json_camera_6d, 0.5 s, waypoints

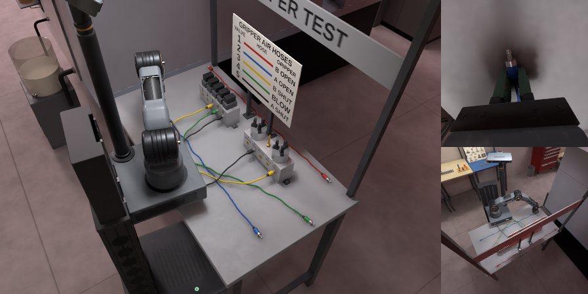R -326 -239 1837, -9 54 84, 85 -40 35, 17. Base. Camera 1227, 0 -67 -75
{"arm": {"position": [-0.326, -0.239, 1.837], "rotation": [-0.522, -0.740, 0.424, 0.848, -0.398, 0.350], "gripper": 0.017}, "base": [0.000, 0.000, 0.000]}

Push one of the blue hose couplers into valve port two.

{"arm": {"position": [-0.324, -0.246, 1.828], "rotation": [-0.522, -0.740, 0.425, 0.848, -0.396, 0.352], "gripper": 0.000}, "base": [0.000, 0.000, 0.001]}
